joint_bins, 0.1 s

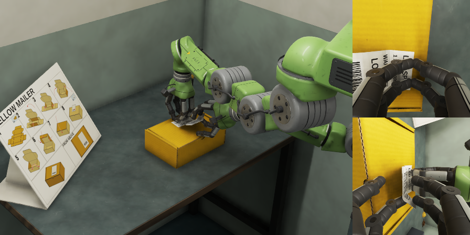R joints -28 -36 66 75 -10 -55 45, 582 -13 928, 88 13 -46, 47 -1 88, 40, tips 18 -48 147, 18 8 145, -18 9 145, -18 -14 146. L joints -20 56 21 16 35 -110 -125, 673 -14 892, 5 -1 -100, 100 -1 5, 0, tips 18 7 145, 18 -2 144, -18 -4 144, -18 5 145. Torso joints 677. Base. Camera -514 1202 1876, 61 -61 -50, -70 -72 3

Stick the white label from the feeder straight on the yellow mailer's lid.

128 128 129 128 129 127 128 79 128 128 128 128 128 129 128 128 128 128 126 129 128 128 128 128 128 128 128 0 128 128 128 128 128 128 128 128 128 128 128 128 128 128 128 128
